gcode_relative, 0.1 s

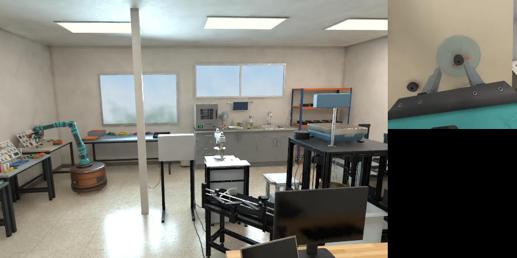R 745 -31 94, -1 0 -100, 39 92 -1, 56. Base. Camera -508 4426 897, -33 -93 -16, -94 33 -1

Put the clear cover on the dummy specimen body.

G91 G1 X1.4 Y0.4 Z-4.5
